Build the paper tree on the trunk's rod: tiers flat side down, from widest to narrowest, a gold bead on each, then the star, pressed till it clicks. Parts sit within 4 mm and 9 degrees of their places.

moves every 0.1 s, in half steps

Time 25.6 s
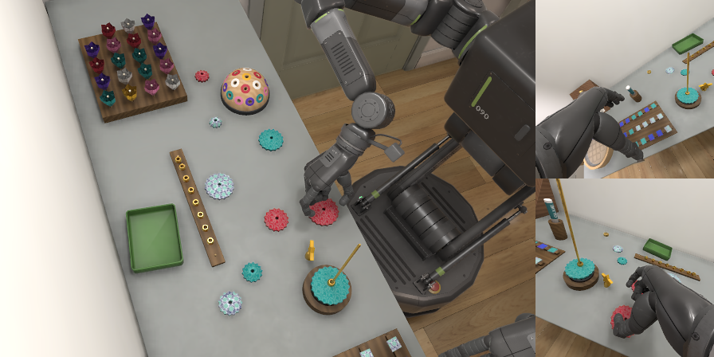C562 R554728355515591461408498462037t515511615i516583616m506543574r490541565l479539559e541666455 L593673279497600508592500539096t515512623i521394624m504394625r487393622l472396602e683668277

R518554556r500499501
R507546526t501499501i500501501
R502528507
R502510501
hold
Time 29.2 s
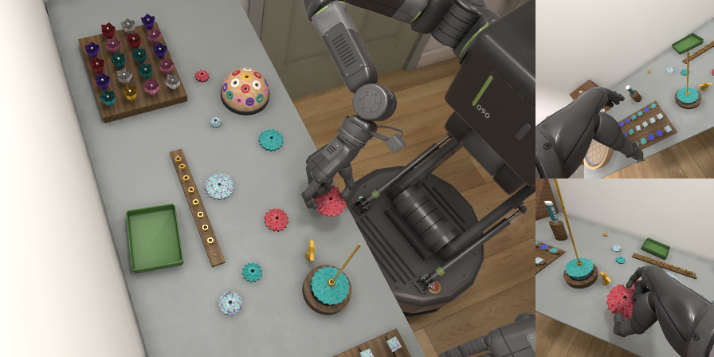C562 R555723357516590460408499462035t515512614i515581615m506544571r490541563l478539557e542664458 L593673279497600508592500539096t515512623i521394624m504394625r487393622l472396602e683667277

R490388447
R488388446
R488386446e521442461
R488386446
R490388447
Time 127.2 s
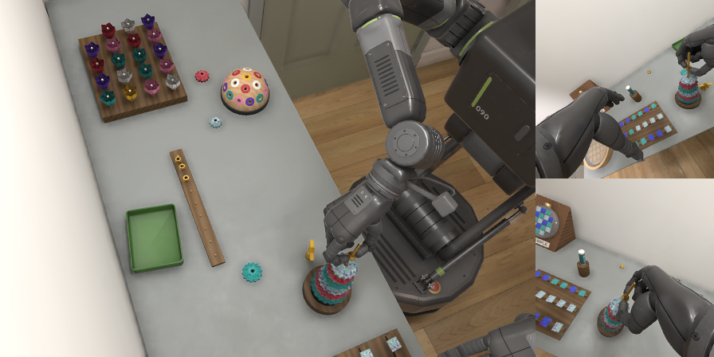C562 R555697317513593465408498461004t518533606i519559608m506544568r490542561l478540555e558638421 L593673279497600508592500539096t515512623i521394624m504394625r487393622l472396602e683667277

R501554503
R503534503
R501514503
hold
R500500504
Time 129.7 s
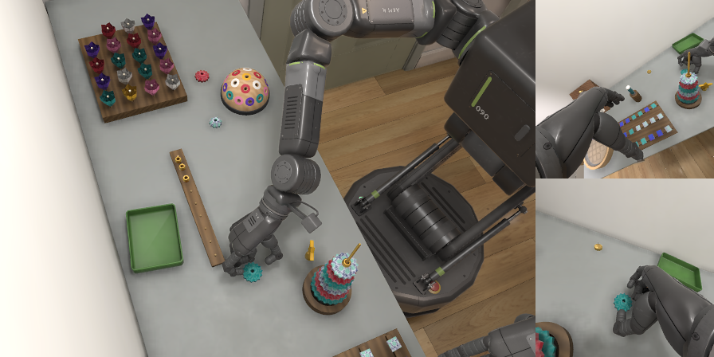C562 R518740325515591462408499462029t516516607i516577607m506544574r490540566l479539559e544667427 L593673279497600508592500539096t515512623i521394624m504394625r487393622l472396602e684667277

R499498502
hold
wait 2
R499510502
R496524500
R496532500
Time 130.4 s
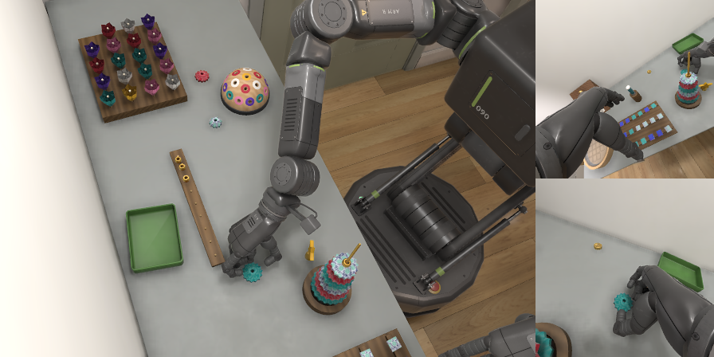C562 R518741325515591462408499462029t516516607i516577607m506544574r490540566l479539559e544669426 L593673279497600508592500539096t515512623i521394624m504394625r487393622l472396602e684667277

R497528501
R502516501
hold
hold
hold
R501498503500498500500
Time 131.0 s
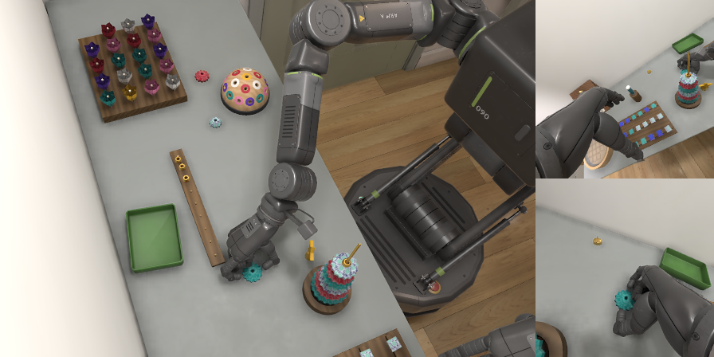C562 R517746325515591462408499462029t516516607i516577607m506544574r490540566l479539559e543672425 L593673279497600508592500539096t515512623i521394624m504394625r487393622l472396602e684667277

Rt501502500i500497500
Rt501505499i500495500
hold
Rt501504500i501495500
Rt500500501i500500501
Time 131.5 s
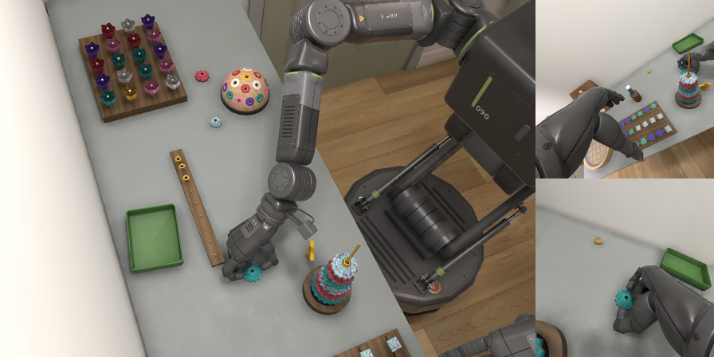C562 R517746325515591462408499461023t517520606i517573607m506544574r490540566l479539559e543672425 L593673279497600508592500539096t515512623i521394624m504394625r487393622l472396602e684667277

Rt499500500i500498499m500500499r500500499
Rt499501499i500498499m500500497r500500497l500500497
Rt500502499i500496499
Rt501503499m500500497r500500497
Rm500500497r500500497l501501498
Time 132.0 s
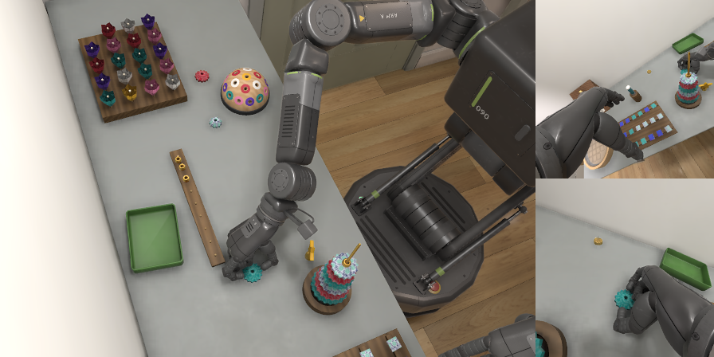C562 R517746325515591462408499461022t516520606i517572607m506544571r490540563l479539557e543672425 L593673279497600508592500539096t515512623i521394624m504394625r487393622l472396602e684667277

Ri500497499m500500497r500501498
Rl500501498
Rl500500499
R501496503
R501478503
R501456503e504470500
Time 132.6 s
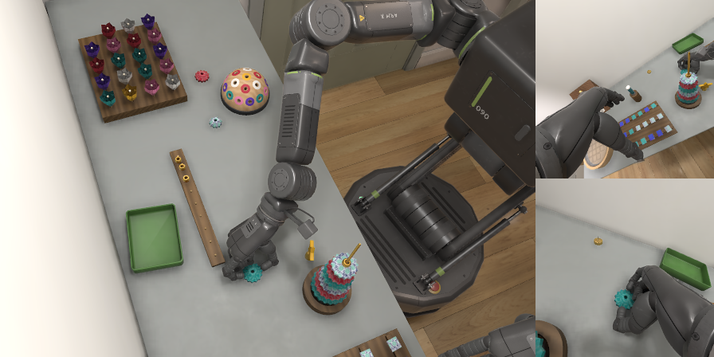C562 R517746325515591462408499461022t517521606i517572607m506544568r490541561l479540555e543671425 L593673279497600508592500539096t515512623i521394624m504394625r487393622l472396602e684667277

R506426500
R515404499
R527390497
R536384496
R543386494
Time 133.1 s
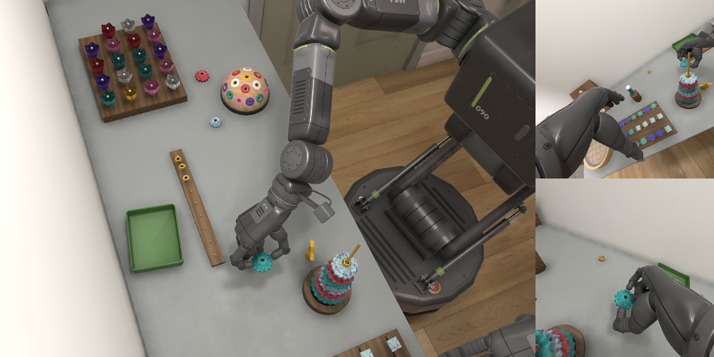C562 R522724324515591462408499461022t517521606i517572607m506544568r490541561l479540555e546658428 L593673279497600508592500539096t515512623i521394624m504394625r487393622l472396602e684667277

R545386493
R546386491500500500500
R543384492t499501499e529442498
R543386492
R545386493
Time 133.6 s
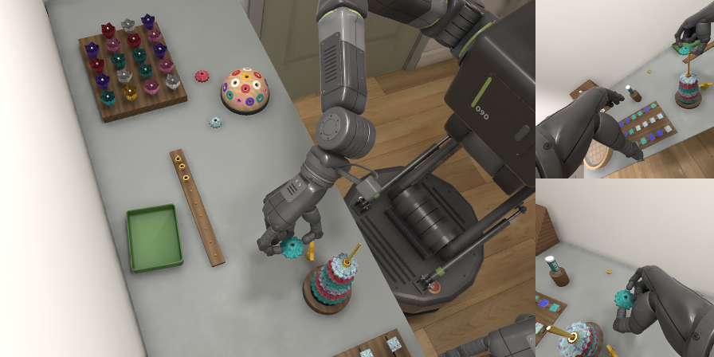C562 R531699322515591462408499461022t517521606i517572607m506544568r490541561l479540555e552644429 L593674279497600508592500539096t515512623i521394624m504394625r487393622l472396602e684667277

R552390491
R559398490
R576426485
R585454484
R578484486
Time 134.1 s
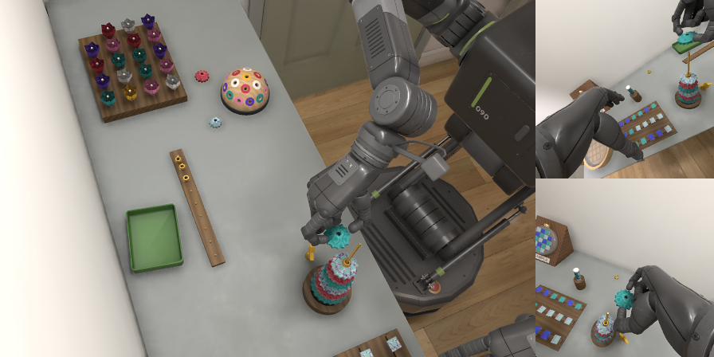C562 R548676318515591462408499461022t516521606i517572607m506544568r490541561l479540555e559634426 L593673279497600508592500539096t515512623i521394624m504394625r487393622l472396602e683667277

R557498491e521482482
R529504498e512490490
R513502500
hold
hold
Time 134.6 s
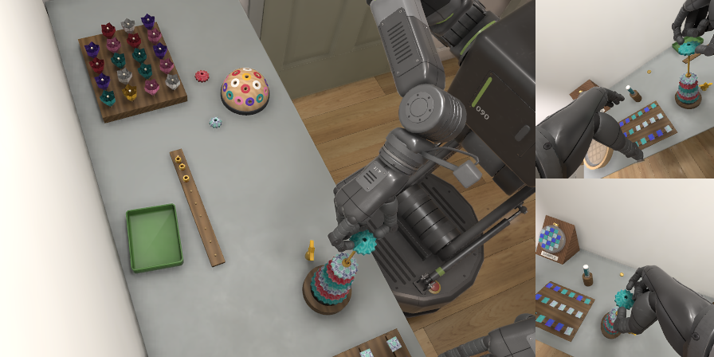C562 R555676316515591462408499461022t516521606i517572607m506544568r490541561l479540555e562631424 L593673279497600508592500539096t515512623i521394624m504394625r487393622l472396602e683667277

hold
R500506504
R500514506
R498524506
R499530504
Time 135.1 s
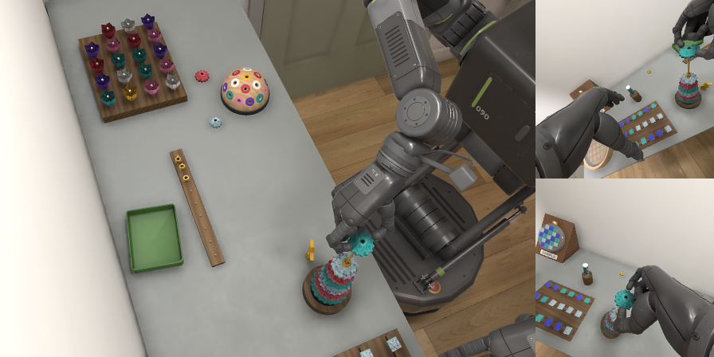C562 R555680317515591462408499461022t516521606i517572607m506544568r490541561l479540555e562632424 L593673279497600508592500539096t515512623i521394624m504394625r487393622l472396602e683667277

R501548503
R501568503
R500578504
R499576504
R500556504e492518486
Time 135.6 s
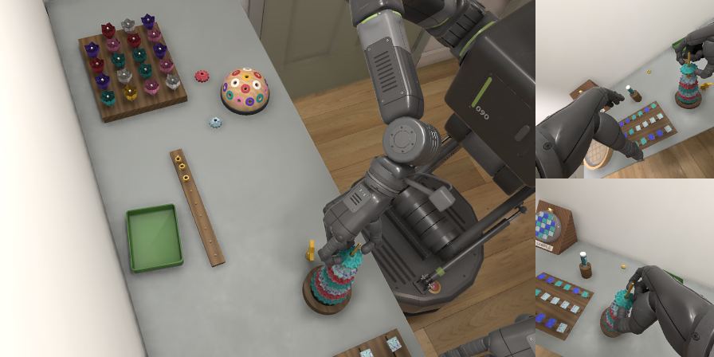C562 R555695317515591462408499461022t516521606i517572607m506544568r490541561l479540555e559637422 L593673279497600508592500539096t515512623i521394624m504394625r487393622l472396602e683667277

R501536503e500506489
R501516503e502500494
Re501500496
hold
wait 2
R501494503t500501500i500498500
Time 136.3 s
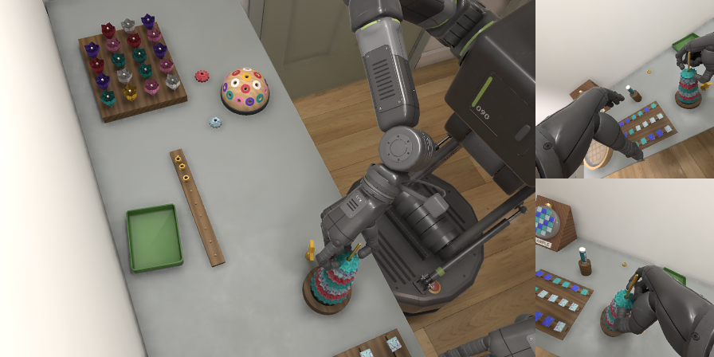C562 R555700317515591462408499461022t516521606i517572607m506544568r490541561l479540555e559638421 L593673279497600508592500539096t515512623i521394624m504394625r487393622l472396602e684667277

R501492503t499500500i500499500
R501490503t500499500i500501500
R500490504t500498500i500502500
R500488504t500497500i500503500
R499486502t499493503i499507502m500500503r500500502l500500502
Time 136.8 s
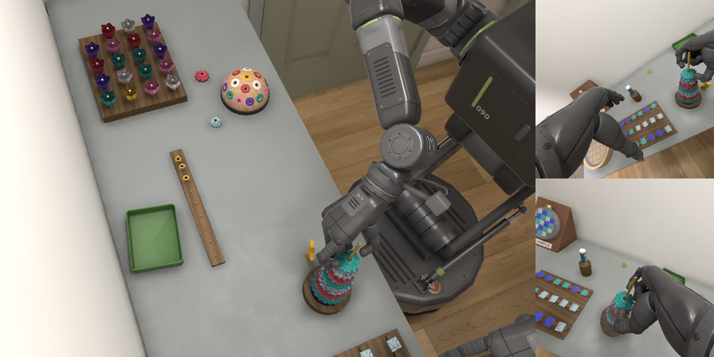C562 R555699317515591462408499461025t516519606i517574608m506544568r490541561l479540555e559637422 L593673279497600508592500539096t515512623i521394624m504394625r487393622l472396602e684667277

Rm500500504l500499502
R501494503t499496502m500500505l500499503
Rr500500502l500499503
Rl500500502
Rm500500501r500500502l500500502
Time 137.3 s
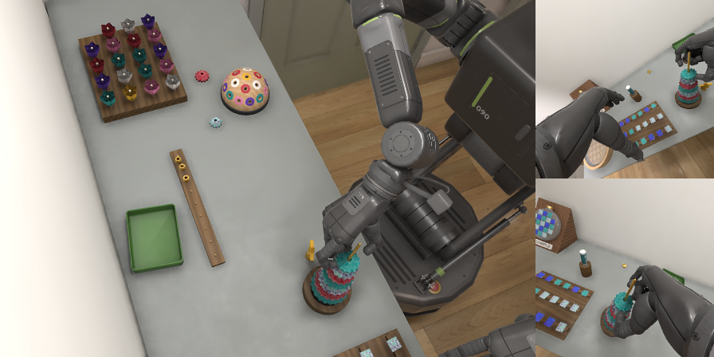C562 R555697317515591462408499461033t515513609i516580610m506544574r490541564l478539559e559637422 L593673279497600508592500539096t515512623i521394624m504394625r487393622l472396602e684667277

R496494511t501506498i501494498r500499502
R490488528t502512497i501489498
R479480552t502512498i501489499
R466476575t502509499i501494500
R451482586502500501500t501506500i501495500
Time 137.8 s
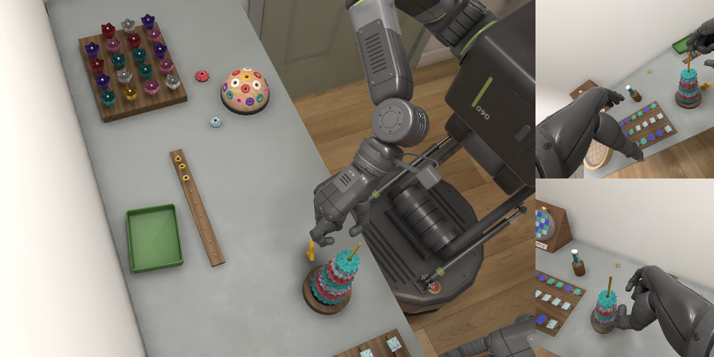C562 R550694327515591462408499461015t517526607i517569608m506543574r490540566l478539560e556636431 L593673279497600508592500539096t515512623i521394624m504394625r487393622l472396602e684667277

R438500588504500501500t500498499i501496498m500500499
R428522580508500503500t499494500i500498500m500500501
R421540571511500506500t500499500i500499500e478526554
R416550567512500507500t500503500m500500501e482526544
R415554564512500507500e484526539
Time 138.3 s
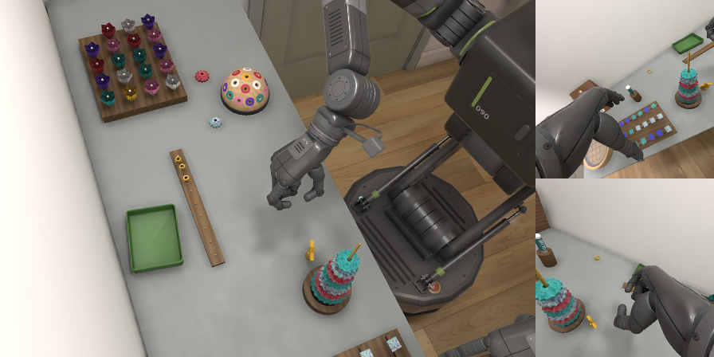C562 R532702345511594469408498461013t517526606i518566608m506543575r490540566l478539560e551641447 L593674279497600508592500539096t515512623i521394624m504394625r487393622l472396602e684667277

R415552564512502507500t500502499i500497499m500500499
R415552564514502507500t500507498i501492497m500500497r500500498l501501498
R415552564514500509500t500501500i500499500m500500499r500500501l501500500e477550534
R415554564512500507500i499502501m500500501e477554534
R415554564512500507500t500498501
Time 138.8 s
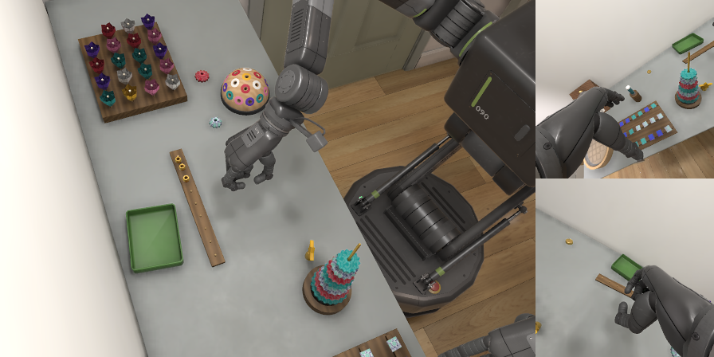C562 R511715361506598479408498461009t517529606i518564608m506543574r491540566l479539559e546650456 L593673279497600508592500539096t515512623i521394624m504394625r487393622l472396602e684667277

R415552563511502506500i500502501e484548526
R418552561508500507500i500501500e483556528
R418554561507500505500e485552522
R420556556505500504500
R425564547
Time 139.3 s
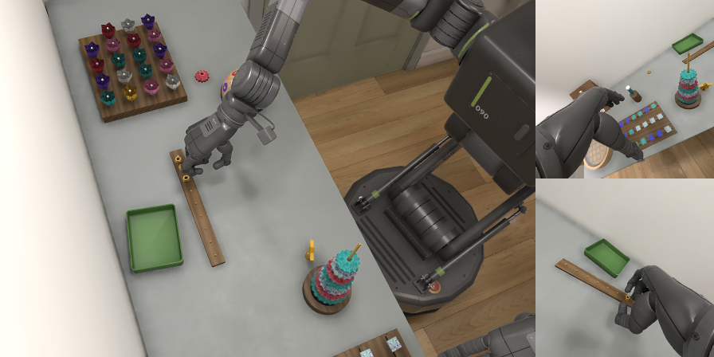C562 R492728374503599486408497461010t517529606i518565608m506543574r491540566l479539560e543662462 L593673279497600508592500539096t515512623i521394624m504394625r487393622l472396602e684667277

R439562533
R457550518
R476530508
R492512504
hold
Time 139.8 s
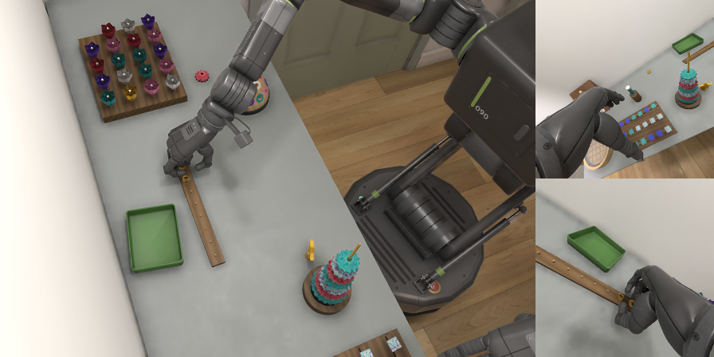C562 R482739378502599486408496461010t517529606i518565608m506543574r491540566l479539560e541668461 L593673279497600508592500539096t515512623i521394624m504394625r487393622l472396602e684667277

hold
hold
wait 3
R503496499
hold
hold
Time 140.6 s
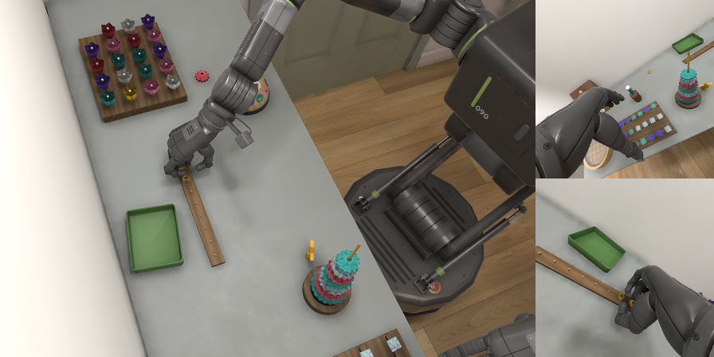C562 R482739378502599486408496461010t517529606i518565608m506543574r491540566l479539560e541668461 L593673279497600508592500539096t515512623i521394624m504394625r487393622l472396602e684667277

R502498501
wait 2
R492504497
R486512493
R486522493
R489526496
R494526500
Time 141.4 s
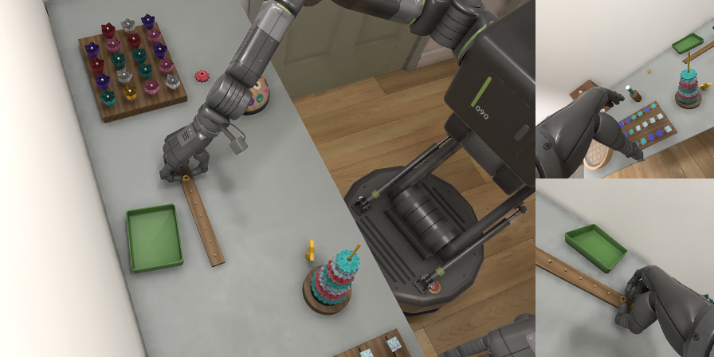C562 R480743377502599486408497461010t517529606i518565608m506543574r491540566l479539560e540671458 L593673279497600508592500539096t515512623i521394624m504394625r487393622l472396602e684667277

R499522502
R501512503
hold
hold
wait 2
R502498501t500500501
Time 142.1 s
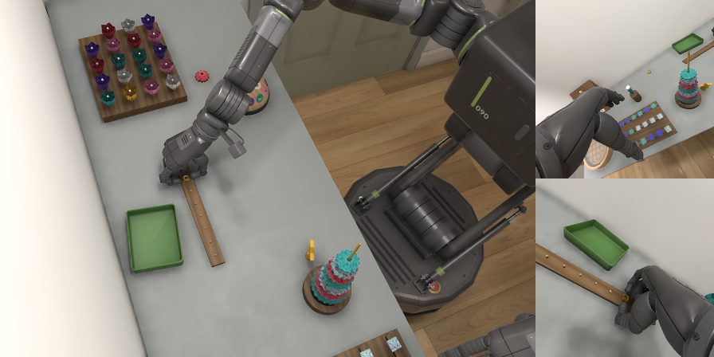C562 R479746377502599486408496461010t517529606i518565608m506543574r491540566l479539560e540672457 L593673279497600508592500539096t515512623i521394624m504394625r487393622l472396602e684667277

Rt500505501i500495500
hold
hold
Rt501500500i500495500
Rt500497500i500499500
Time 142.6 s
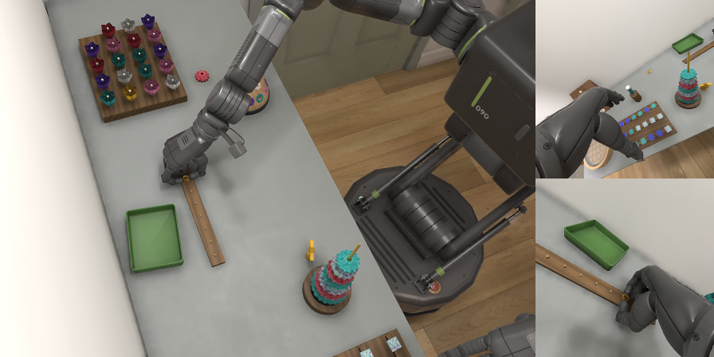C562 R479745377502599486408496461004t517532607i518560608m506543574r491540566l479539560e540672457 L593673279497600508592500539096t515512623i521394624m504394625r487393622l472396602e684667277

Rt500500499i500498499m500500498r500500498l500500499
Rm500500497r500500497l500500498
Rt500503499i500497499m500500497l500500497
R502488501m500500497r500500497
R502468501m500500497l500501498
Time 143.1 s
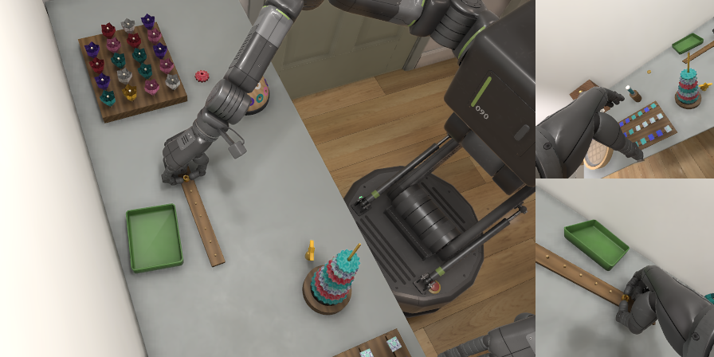C562 R479745377502599486408496461004t517532606i518559608m507543571r491540563l479539557e540672457 L593673279497600508592500539096t515512623i521394624m504394625r487393622l472396602e684667277

R508442495r499501498
R523418485l500501499e508458503
R543410469e510452497
R562414453e510448484
R574422444
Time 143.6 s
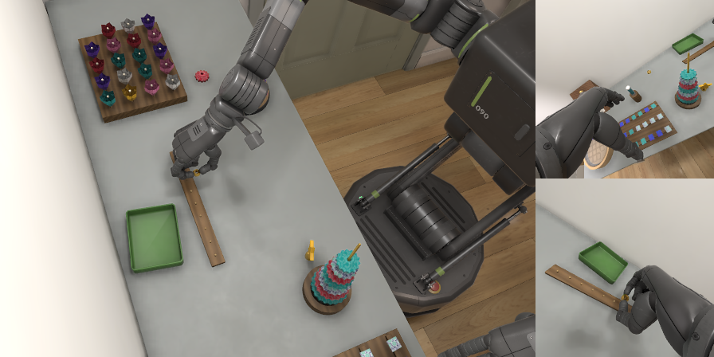C562 R488726370502599486408496461003t517533606i518560608m507543569r490541561l479540556e542663458 L593673279497600508592500539096t515512623i521394624m504394625r487393622l472396602e684667277

R578428439
R578426439
R580426440
R580426440
R579428442e519454454
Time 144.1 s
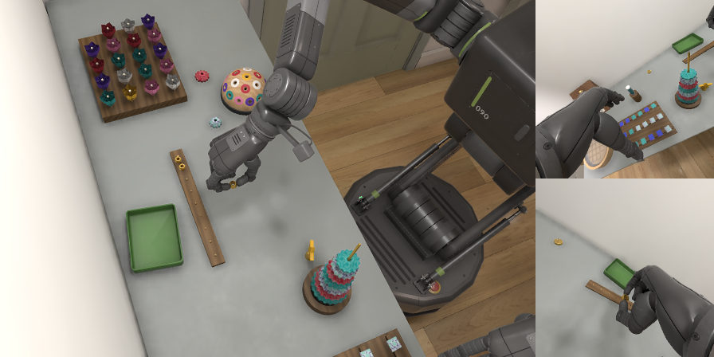C562 R507709355502599486408496461003t517533606i518560608m507543569r490541561l478540556e545652450 L593673279497600508592500539096t515512623i521394624m504394625r487393622l472396602e684667277

R579428442e523452449
R579426442e526454448
R580426440e528458446
R577426441e531460445
R577428441e534462442
